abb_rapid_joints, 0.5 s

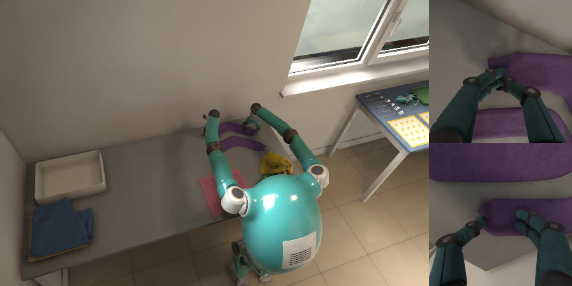R joints 102 31 -57 36 70 -87 -31, 704 -173 25, 9 -3 -100, 56 83 2, 52, tips 0 -35 145, 12 34 147, -12 34 147. L joints 110 25 -77 27 -95 73 -45, 747 123 43, 26 1 -97, 32 -95 7, 0, tips 0 2 145, 12 2 146, -12 -6 147. Torso joints 403. Base. Camera -547 643 1567, 60 -26 -76, -33 -94 7
T_ROB_R: MoveAbsJ [101.6,31.2,-57.4,35.9,69.8,-86.9,-31.4], vmax, fine, tool0;
T_ROB_R: g_MoveTo 52.1;
T_ROB_R: Set_thumb [0.0,-34.9,145.4];
T_ROB_R: Set_index [11.5,34.3,147.0];
T_ROB_R: Set_middle [-11.5,34.3,146.8];
T_ROB_L: MoveAbsJ [110.0,25.3,-77.4,26.6,-95.2,72.5,-45.1], vmax, fine, tool0;
T_ROB_L: g_MoveTo 0.0;
T_ROB_L: Set_thumb [0.0,1.5,145.2];
T_ROB_L: Set_index [11.5,1.7,145.7];
T_ROB_L: Set_middle [-11.5,-5.8,146.9];
Set_torso [402.7];
Set_base [0.0,0.0,0.0];

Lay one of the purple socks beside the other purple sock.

T_ROB_R: MoveAbsJ [101.3,30.5,-57.4,34.8,69.5,-86.1,-31.8], vmax, fine, tool0;
T_ROB_R: g_MoveTo 51.9;
T_ROB_R: Set_thumb [0.0,-35.1,146.1];
T_ROB_R: Set_index [11.5,34.0,147.0];
T_ROB_R: Set_middle [-11.5,34.0,146.8];
T_ROB_L: MoveAbsJ [110.0,25.2,-77.4,26.4,-95.1,72.5,-45.2], vmax, fine, tool0;
T_ROB_L: Set_thumb [0.0,-11.7,138.0];
T_ROB_L: Set_index [11.5,10.3,141.2];
T_ROB_L: Set_middle [-11.5,6.2,141.7];
Set_base [0.0,0.2,0.0];
